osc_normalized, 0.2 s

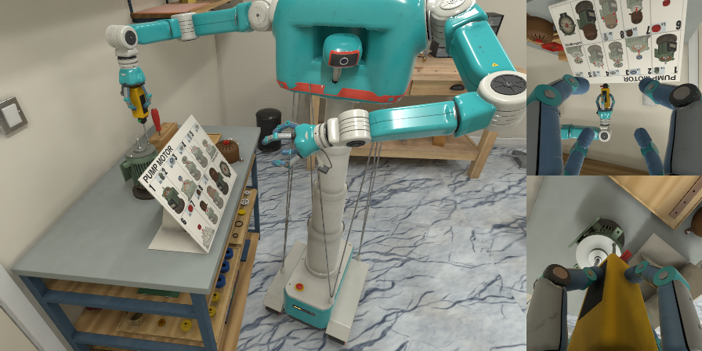R 365 -599 1148, 1 -1 -100, -18 98 -1, 35, tips 0 -24 121, 23 0 121, 0 24 122, -26 0 122. L 415 -53 1132, 1 -91 -42, 71 30 -63, 70, tips 0 42 123, 42 0 123, 0 -41 123, -42 0 123. Base. Camera 1059 257 1528, -73 -40 -56, -46 89 -3

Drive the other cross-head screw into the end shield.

[-0.001, -0.001, 0.016, -0.010, 0.003, 0.033, 0.68, 0.000, 0.000, 0.000, 0.000, 0.000, 0.000, 0.000, 0.000, 0.000, 0.000, 0.000, 0.000, 0.000, 0.000, 0.000, 0.000, 0.000, 0.000, -0.12, 0.000, 0.000, 0.000, 0.000, 0.000, 0.000, 0.000, 0.000, 0.000, 0.000, 0.000, 0.000, 0.000, 0.000, 0.000]
